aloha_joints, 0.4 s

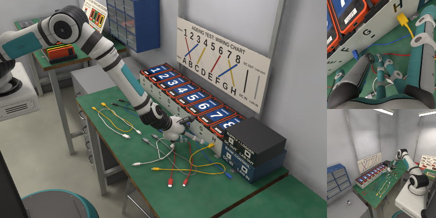R joints 40 59 89 93 26 53, 668 -364 48, 67 2 -74, -74 -2 -67, 0, tips 0 -5 146, 108 -35 134, 6 5 151, -7 5 148, -109 -35 132. Torso joints 737. Base. Camera 89 -1151 861, 42 71 -57, 86 -52 -1
[0.697, 1.021, 1.552, 1.628, 0.458, 0.931, 0.00, 0.000, -0.005, 0.146, 0.108, -0.035, 0.134, 0.006, 0.005, 0.151, -0.007, 0.005, 0.148, -0.109, -0.035, 0.132, 0.737, 0.000, 0.000, 0.000]

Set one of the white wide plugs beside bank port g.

[0.700, 1.019, 1.558, 1.634, 0.460, 0.922, 0.00, 0.000, -0.003, 0.144, 0.106, -0.034, 0.135, -0.001, -0.001, 0.147, -0.001, 0.001, 0.145, -0.102, -0.033, 0.138, 0.737, 0.000, 0.000, 0.000]
